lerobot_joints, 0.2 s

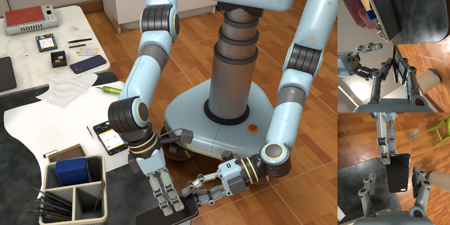R joints 57 -13 43 17 -79 65, 665 2 180, 9 45 -89, 83 45 32, 88. L joints 30 -4 62 70 -52 -22, 638 32 153, 54 -77 -33, 17 49 -86, 6. Torso joints 211. Camera 1068 156 852, -68 -27 -69, -37 93 0
{"right_j1.pos": 57.3, "right_j2.pos": -13.5, "right_j3.pos": 42.9, "right_j4.pos": 16.5, "right_j5.pos": -79.4, "right_j6.pos": 65.3, "right_grip.pos": 84, "left_j1.pos": 29.6, "left_j2.pos": -3.6, "left_j3.pos": 62.5, "left_j4.pos": 69.5, "left_j5.pos": -52.2, "left_j6.pos": -22.2, "left_grip.pos": 6, "t1.pos": 210.8}

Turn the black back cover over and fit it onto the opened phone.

{"right_j1.pos": 57.3, "right_j2.pos": -13.5, "right_j3.pos": 42.8, "right_j4.pos": 16.6, "right_j5.pos": -79.2, "right_j6.pos": 65.3, "right_grip.pos": 84, "left_j1.pos": 29.6, "left_j2.pos": -3.5, "left_j3.pos": 62.1, "left_j4.pos": 70.0, "left_j5.pos": -52.4, "left_j6.pos": -28.1, "left_grip.pos": 0, "t1.pos": 210.8}
